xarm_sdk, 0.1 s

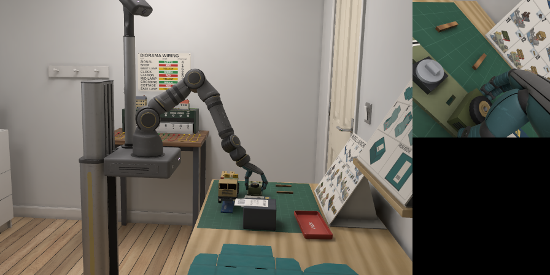R 529 -36 29, 0 0 -100, 100 -1 0, 47, tips 13 7 104, 17 68 106, 3 67 105. Base. Camera 529 -1930 566, -11 98 -17, 99 11 1
arm.set_servo_cartesian([529.0, -35.6, 29.3, 179.9, 0.1, 89.1])
arm.set_gripper_position(500)
arm.move_thumb(13.0, 7.4, 104.4)
arm.move_index(17.5, 67.6, 105.6)
arm.move_middle(3.3, 67.3, 105.5)
base.move(0.0, 0.0, 0.0)

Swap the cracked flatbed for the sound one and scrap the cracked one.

arm.set_servo_cartesian([527.5, -36.7, 48.9, 179.9, 0.1, 89.1])
arm.set_gripper_position(348)
arm.move_thumb(12.8, 18.9, 103.6)
arm.move_index(17.4, 61.4, 105.2)
arm.move_middle(3.4, 60.8, 104.4)
base.move(-0.1, 0.2, 0.0)
